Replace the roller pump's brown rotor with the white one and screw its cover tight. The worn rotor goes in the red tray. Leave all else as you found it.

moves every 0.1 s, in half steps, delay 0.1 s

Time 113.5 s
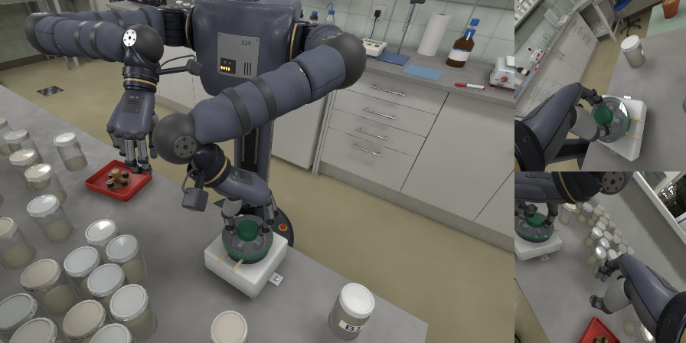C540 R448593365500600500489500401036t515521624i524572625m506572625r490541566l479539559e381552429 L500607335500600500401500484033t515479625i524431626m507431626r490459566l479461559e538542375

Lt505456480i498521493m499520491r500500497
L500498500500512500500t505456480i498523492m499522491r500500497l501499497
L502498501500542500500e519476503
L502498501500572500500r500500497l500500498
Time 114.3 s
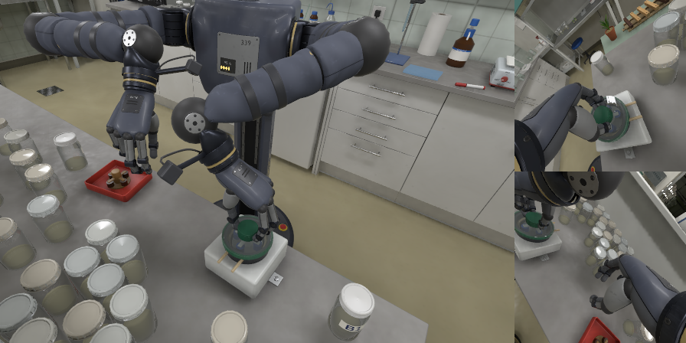C540 R448593365500600500489500401036t515521624i524572625m506572625r490541566l479539559e381552430 L500607335500600500412500548030t516476624i525432625m506431625r491460559l479460553e548535376

L500500500500604500500e588484516
L500500500500604500500r500499499l500499499
L500500500500606500500e594502524
L500500500502604501500
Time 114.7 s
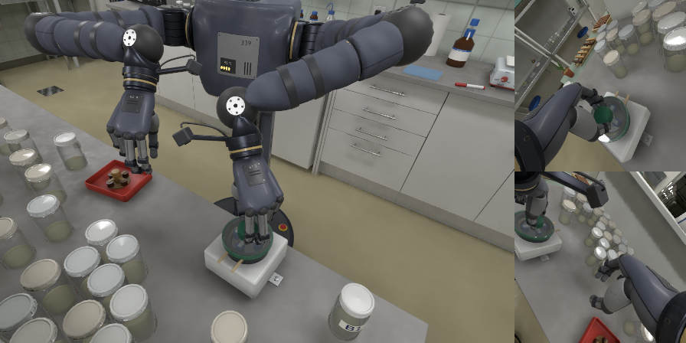C540 R448593365500600500489500401036t515521624i524572625m506572625r490541566l479539559e381552430 L500607335500600500471500596030t516476624i525432625m506431625r490459557l479459552e566532380

L500500500502600501500r500499499e579514527
L500500500500596500500
L499500502500584500500
L499500502502572501500
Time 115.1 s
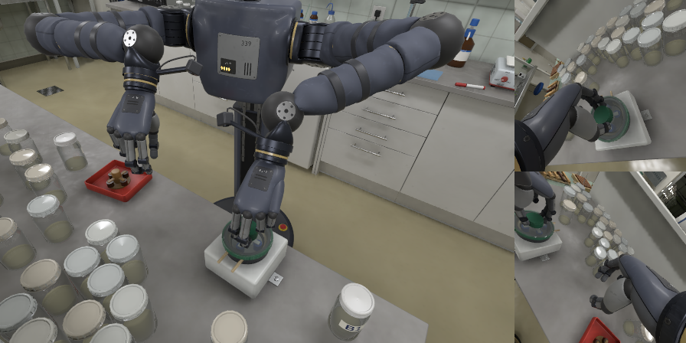C540 R448593365500600500489500401036t515521624i524572625m506572625r490541566l479539559e381552430 L500607335500600500544500590030t516476624i525432625m506431625r490458556l478459551e583534385

L499500502502566501500
L499500502499566502500e517542498
L499500502499566502500e514566493
L499500502500568500500e506580489
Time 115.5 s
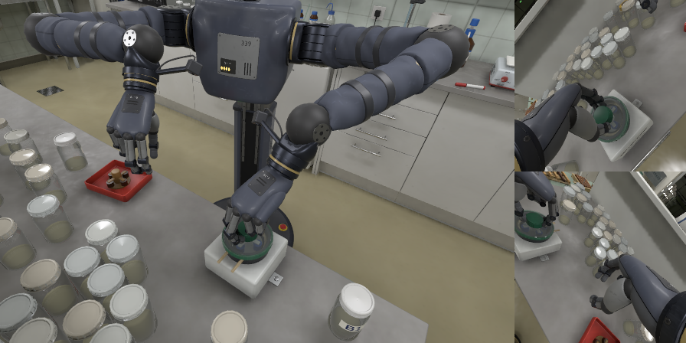C540 R448593365500600500489500401036t515521624i524572625m506572625r490541566l479539559e381552429 L500607335500600500582500557030t515476624i525432625m506431625r490458556l478459551e588540386

L499500502501576498500e486584483
Re500502500 L500500500500588500500e464578478
L500500500500598500500
L500500500500604500500
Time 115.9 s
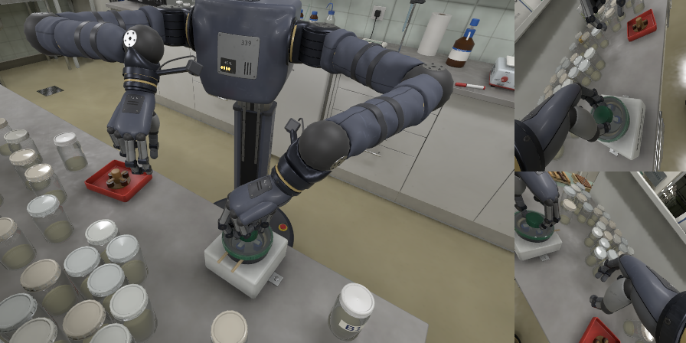C540 R448593365500600500489500401036t515521624i524572625m506572625r490541566l479539559e381552430 L500608334500600500599500513030t515476624i525432625m506431625r490458556l478459551e585557382

L499500502497606500500
L500500503497608500500e392492467
L500500503498600499500
L500500500500588497500
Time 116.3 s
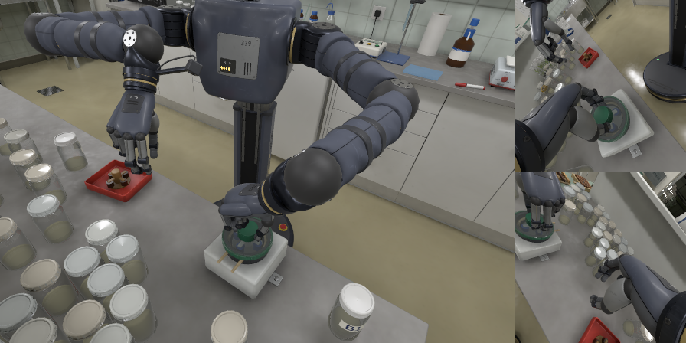C540 R448593365500600500489500401036t515521624i524572625m506572625r490541566l479539559e381552429 L500608335499600500575501433030t515476624i525432625m506431625r490458556l478459551e566560375

L502498501500574497500
L503498503498560499500i496524491m500520491e433484496
L504500501498548499500
L504500501500540497500t496456479m500518492
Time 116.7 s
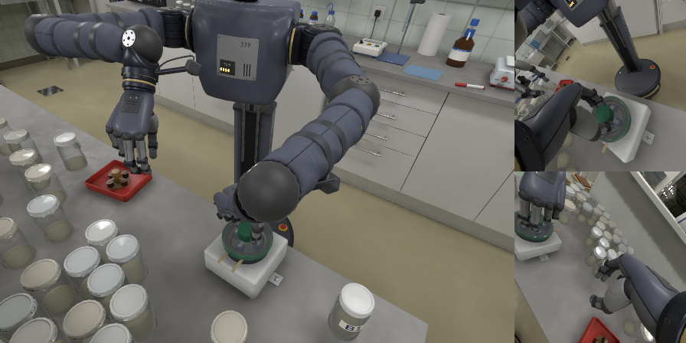C540 R448593365500600500488500401036t515521624i524572625m506572625r490541566l479539559e381552429 L499608335499600500533500406029t522477624i524432625m506434625r490458556l478459551e547559373

L507498501500530497500
L506498499498520499500t493455479m499517492e484490500
L506498499498514499500
Re500502500 L507500501498510499500t491456480e492486501
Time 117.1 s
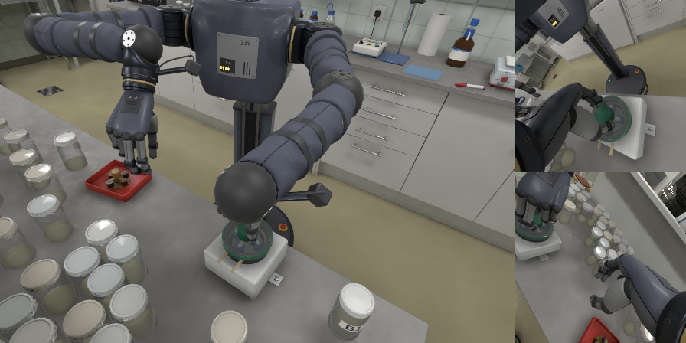C540 R448593365500600500489500401036t515521624i524572625m506572625r490541566l479539559e381552430 L499608335499600501508501400029t525476624i524431625m507434625r490458556l478459551e540557374

L507500501498510499500
L506498499497512497500t490456479i497524491
Lt489456479e494490501
L508498499500506497500
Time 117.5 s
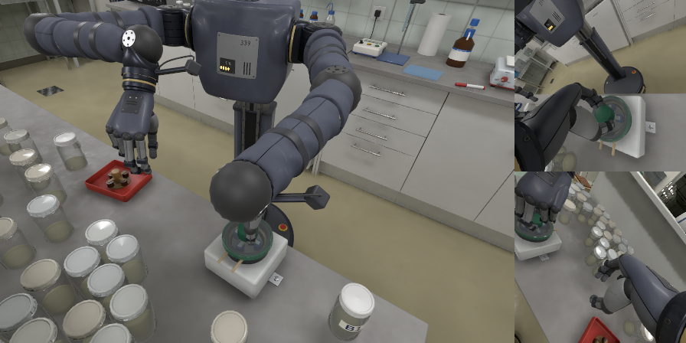C540 R448593365500600500489500401036t515521624i524572625m506572625r490541566l479539559e381552430 L499608335499600500503500400029t525477624i524431625m506434625r490458556l478459551e539556374

hold
Lt491456479
hold
L503498503500500500500
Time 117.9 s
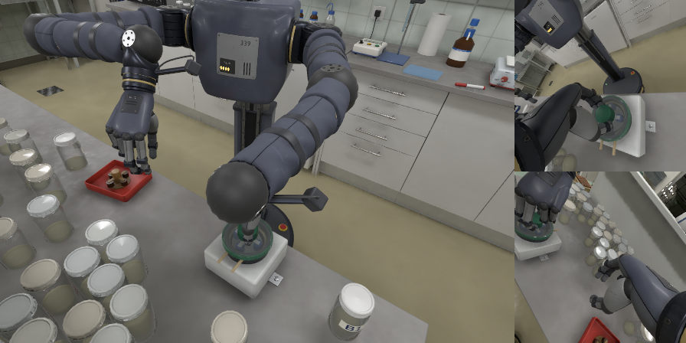C540 R448593365500600500489500401036t515521624i524572625m506572625r490541566l479539559e381552429 L499608335499600501501501400029t519476624i522430625m506434625r490458556l478459551e538555374

hold
hold
Lt494456480m500516493
L504498501497502497500t497473491i499515496m500510496
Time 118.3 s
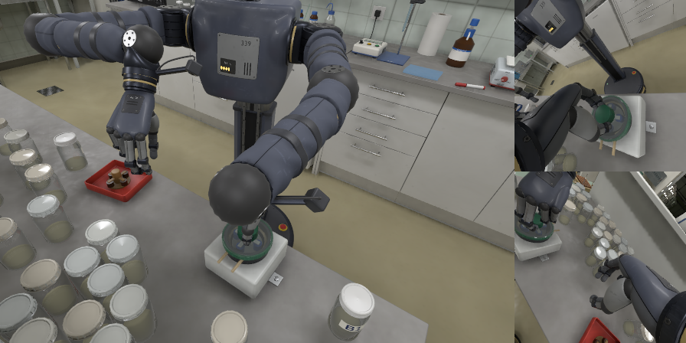C540 R448593365500600500489500401036t515521624i524572625m506572625r490541566l479539559e381552429 L499608335498600502502502400029t517476624i523430625m506434625r490458556l478459551e537555374

L507498501497494497500t499495499i500503499m500502499
L510498501497486497500t500501500i500499500m500499500
L510496501497482497500t500502500i500497500m500497500
L508496499498480499500t501502499i500496500m500496500
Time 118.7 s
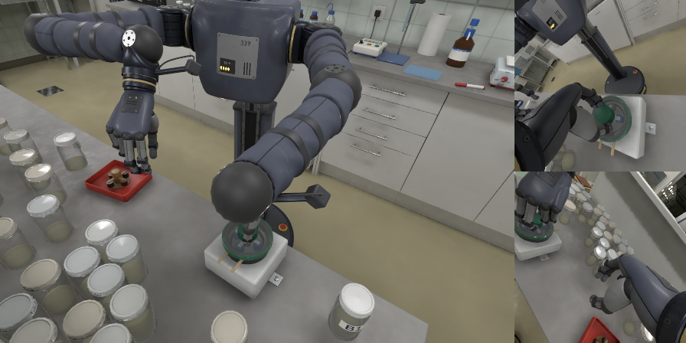C540 R448593365500600500489500401036t515521624i524572625m506572625r490541566l479539559e381552429 L499608335499600501506501400031t517478624i523430625m506434625r490458556l478459551e540555374

L506498499498478499500t501505499i500494500m500494500r500501501l500501501
L503492500498478499500t500513499i500487500m500485500r500503503l500501504
L500474500500476500500t499514500i501485500m500482500r500502506l500501503
L500454503500470500500t498510501i501491500m500488500l501501506
